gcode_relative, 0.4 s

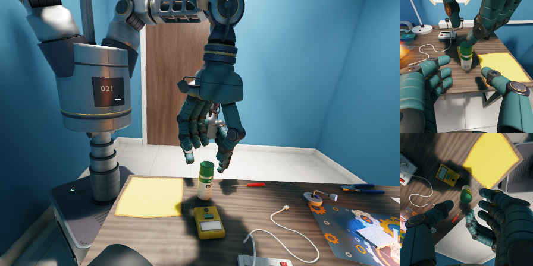R 805 5 938, 0 -1 -100, -100 9 0, 73, tips 0 -52 232, 37 49 234, 0 49 234, -37 49 234. L 745 82 842, 58 -71 -40, -77 -64 1, 87, tips 0 59 232, 37 -57 234, 0 -57 234, -37 -57 234. Camera 1107 -400 1161, -60 72 -34, 74 66 9

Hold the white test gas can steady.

T1 G91 G1 X-0.1 Y0.8 Z-3.9 A0.1 B-0.1 C0.2 S72.9
T2 G91 G1 X1.1 Y-2.0 Z-2.2 A0.3 B-0.3 C-0.4 S88.3
